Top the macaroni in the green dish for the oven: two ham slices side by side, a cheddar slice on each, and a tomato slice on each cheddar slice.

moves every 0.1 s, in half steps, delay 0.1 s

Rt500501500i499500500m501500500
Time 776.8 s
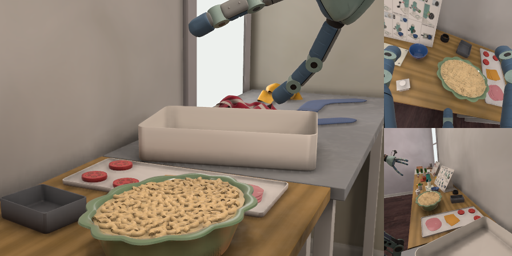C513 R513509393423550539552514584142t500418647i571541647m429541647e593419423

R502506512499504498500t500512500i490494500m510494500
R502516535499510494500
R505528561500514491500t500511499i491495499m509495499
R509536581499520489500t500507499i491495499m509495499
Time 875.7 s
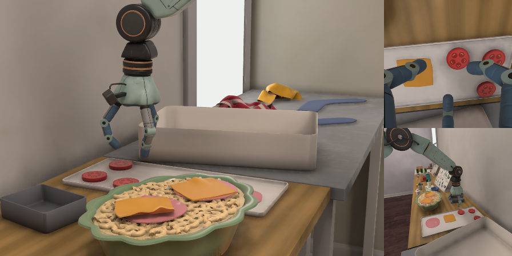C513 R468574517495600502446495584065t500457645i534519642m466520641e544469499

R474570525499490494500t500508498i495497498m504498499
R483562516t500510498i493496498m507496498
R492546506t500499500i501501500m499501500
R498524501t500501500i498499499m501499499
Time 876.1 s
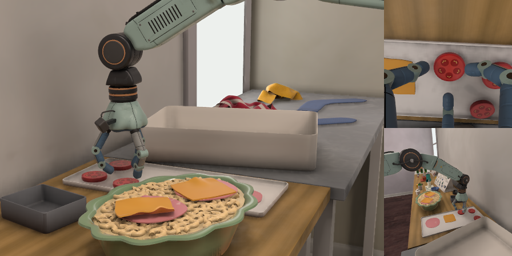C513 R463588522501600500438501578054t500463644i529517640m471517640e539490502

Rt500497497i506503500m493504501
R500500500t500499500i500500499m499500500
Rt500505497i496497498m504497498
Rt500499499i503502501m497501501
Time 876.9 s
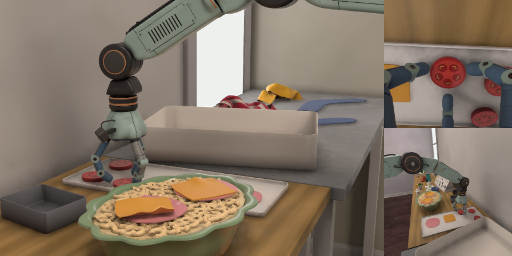C513 R463592522500600500438500578060t500462641i533519641m467519641e539492502

R499510498
R500512500
R500512500
R500510500
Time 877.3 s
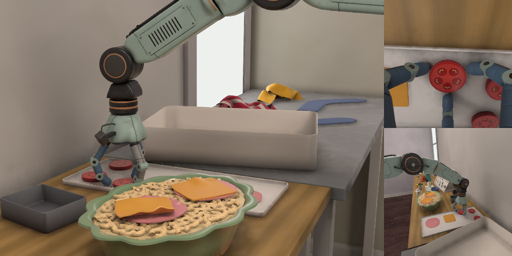C513 R463594522499600500438500578062t500461641i534520641m466519641e539493502

R500500500
Rm500501500
hold
hold
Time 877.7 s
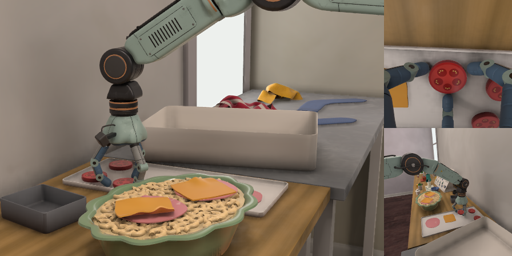C513 R463594522499600500438500578062t500461641i534520641m466519641e539493502

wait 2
R499502498
R499504498t500502498i499499498m502499498
R500506500t500503499i497498499m504498499
R500508500t500505498i494496498m507496498
R500508500
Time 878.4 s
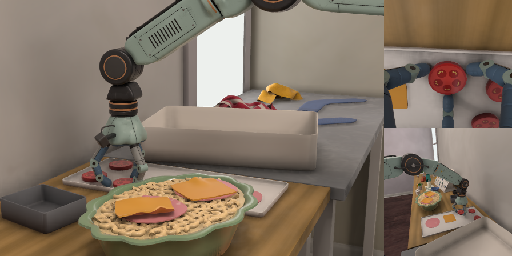C513 R463594522499600500438500578058t500463640i532519640m468519639e538494502

R502510499t500504499
R502510499i497498499m503498499
R500512500t500503499
Ri496498498m503498498
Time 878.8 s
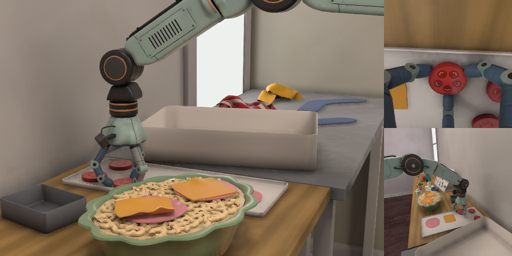C513 R463594522499600500438500578053t500465639i530517639m471517639e538494502

R501510502t500504498
R503508501
R501504502i496498498m503498498
R500500500
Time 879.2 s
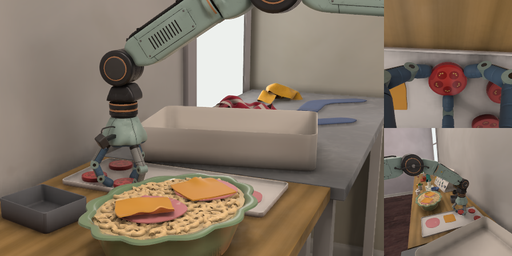C513 R463595522499600500438500578051t500466637i529517638m471517637e538494502

R500496500m503498498
R500486500t500503498m504498498
R500480500i496498498
R500484500t500504498
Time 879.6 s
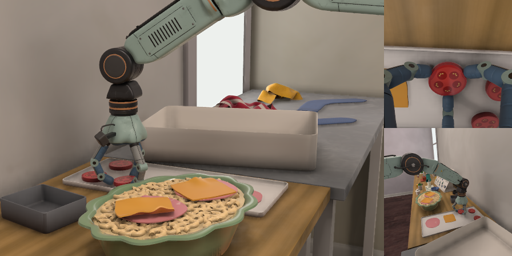C513 R463593522499600500438500578051t500466637i528517637m472517636e539493502

hold
Ri496497498
Rm504498498
R503496496
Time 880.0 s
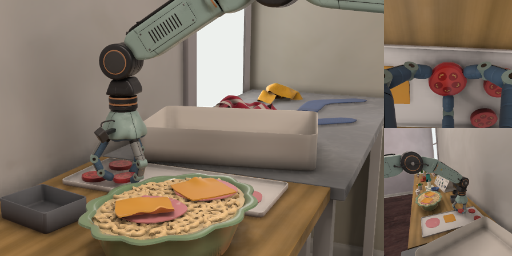C513 R463592522499600500438500578050t500466636i528517637m472517636e539492502

R507482474i496497498
R510464450t500503498
R513446430i496498497m503497498
R516440419
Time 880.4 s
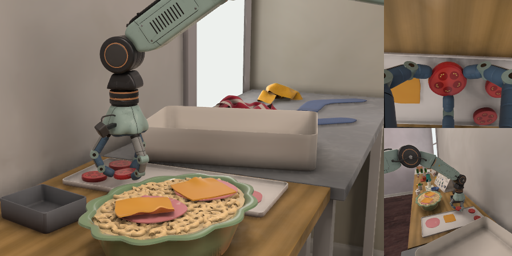C513 R465586515499600500438499578049t500466636i528516636m472517636e539485499

R519436411i497498498
R519440411499498498500m503498498
R518446409i498498499
R519454407499500498500t500502499i498499499m502499499
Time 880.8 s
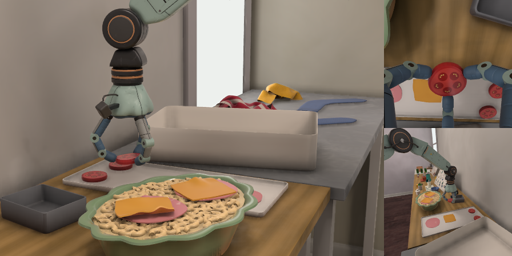C513 R469573496499600500437499578050t500466635i528517635m472516635e543468489

R521460401i499499499m501499499
R521470399t500501499
R522480396i499499499m501499499
R522488396i499499499m501499499
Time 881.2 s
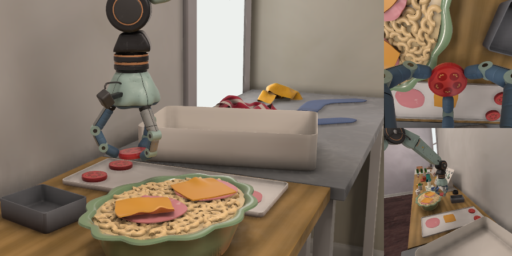C513 R474565474499600500438500578052t500466635i529517635m471517635e547458479

R523496393
R522500396m501500500
R522508403i499499500
R518516414500500500500
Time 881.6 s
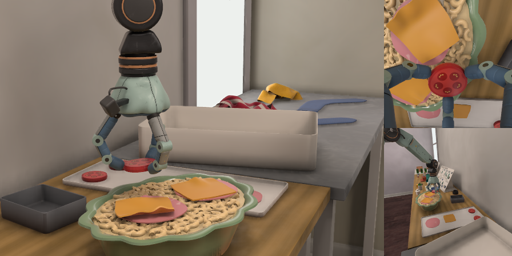C513 R479565451500600500438500578052t500466635i530517635m471517635e549454467

R513526434t500501500
R511532456m501499499
R506538477
R503538492t500502499i498499499
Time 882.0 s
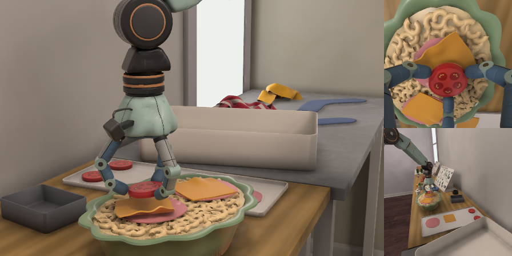C513 R482571438500600500438500578053t500465635i530518636m471518635e549457459

R501522497
R500506500
hold
hold
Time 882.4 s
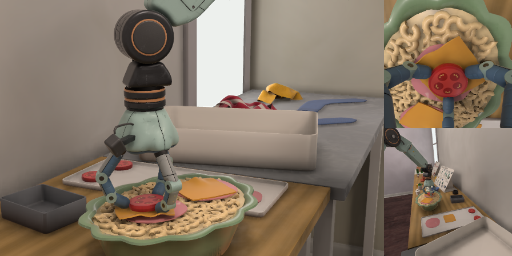C513 R482575438500600500438500578053t500466635i530518635m470518635e548460458

hold
R500496500t500500501i500499501m500499501
R500494500t500499503i501500502m499500503
R500492500t500498504i505502507m495502507
R500488500t500495506
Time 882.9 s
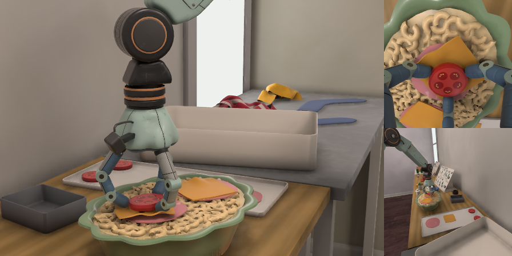C513 R482574438499600500438500578055t500465637i531518637m469518637e548459458

R501484502t500498503i502501503m498501503
R499466507500504500500t500499501
R498450517500508500500
R494448544500510500500
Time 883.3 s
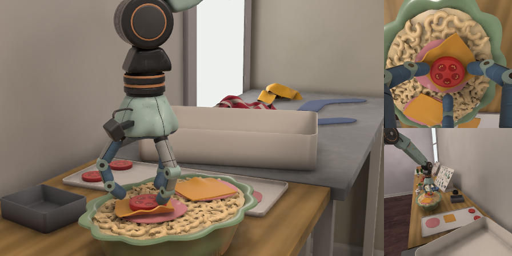C513 R482568439499600500439500579061t500462641i534519641m466520641e549457459

R491458573500512500500t500499501
R486478595500512500500
R485498605500514500500
R484512608500514500500
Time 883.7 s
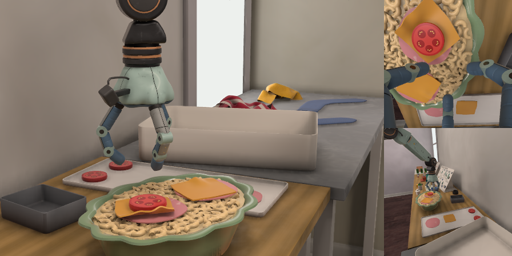C513 R480561455499600500446500584061t500461641i533519641m466520641e551451467

R485516609501514502500
R486518611503514501500
R487518608503514501500
R485518609501516502500
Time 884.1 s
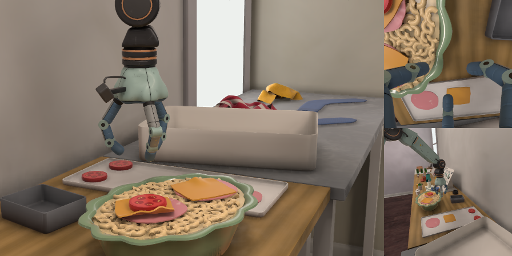C513 R476564479499600500456499590061t500461641i533519641m466520641e549454478

R485518609501516502500
R487516608501514502500
R486516607500514500500
R485518609500514500500
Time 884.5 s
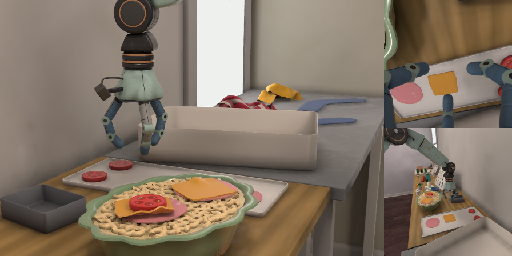C513 R473568503498600500466499594061t500461641i533519641m466520641e547460490

R485520609501514502500
R487518608501514502500
R486518607503514501500
R486526607503514501500
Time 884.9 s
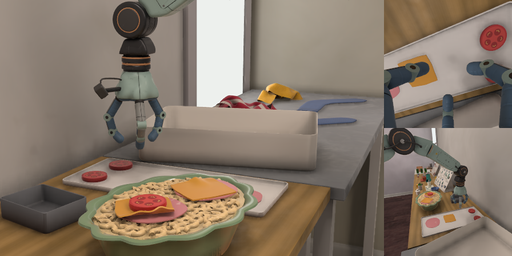C513 R469572527498600500477499597061t500461641i533519641m466520641e545470502

R486536602501514502500
R488554585501510502500
R492568563
R495566534
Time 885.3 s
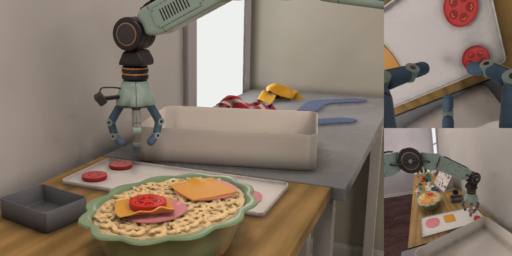C513 R466581547498600501485499599061t500461641i533519641m466520641e543488513

R497552511
R498530501
hold
hold
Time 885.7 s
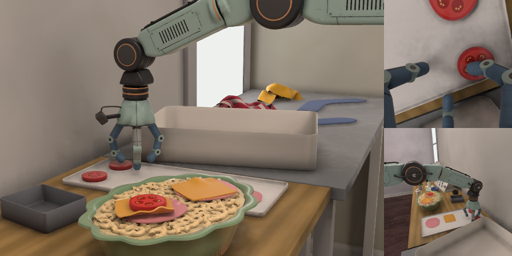C513 R466591550497600501485499599061t500461641i533519641m466520641e543502515

hold
R500500500500502500500
R503500501
R504502503
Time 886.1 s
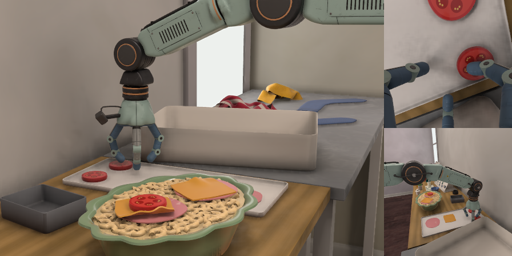C513 R466590550497600501486498599061t500461641i533519641m466520641e543502515

R503506501
R500510500
R500512500
R500512500
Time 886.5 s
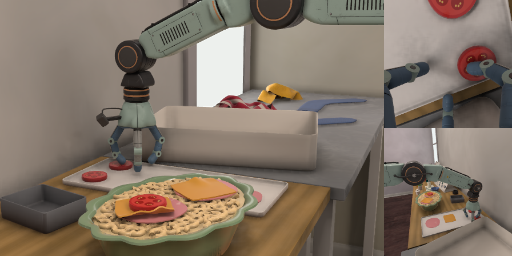C513 R466592550497600501486498599061t500461641i533519641m466519641e543502516

R500498500
hold
hold
hold
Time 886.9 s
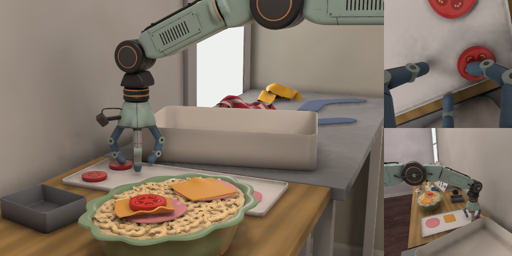C513 R466592550497600501486498599061t500461641i533519641m466519641e543502516

R500500500
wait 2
R500502500
R503502494
R512502480
R520502469
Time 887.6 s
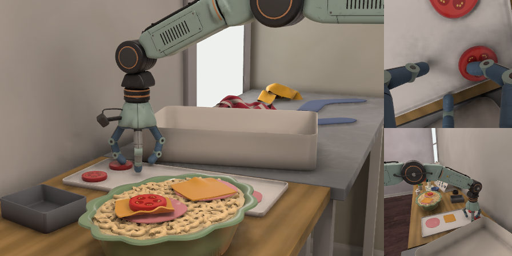C513 R467592549497600501486498599061t500461641i533519641m467520641e543501515

R524498465
R524498465
R524500467
R522500468
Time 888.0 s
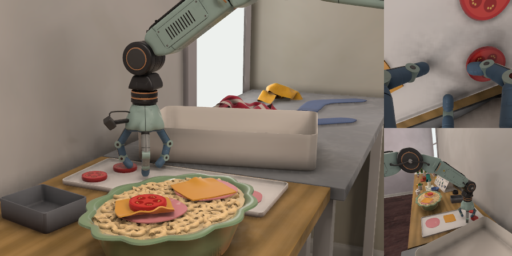C513 R472592542497600501486498599061t500461641i533519641m466520641e543488513

R521500467
R517496473
R510492486
R490490503499500498500
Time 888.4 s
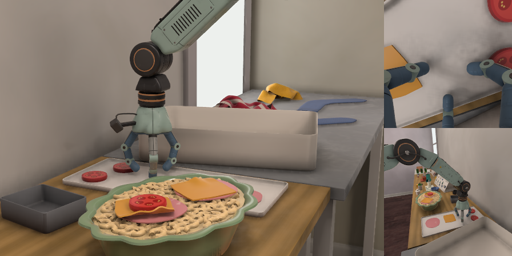C513 R476591536497600501486498599061t500461641i533519641m466520641e544480510

R465494520497500495500
R450498529
R453502527
R467502519
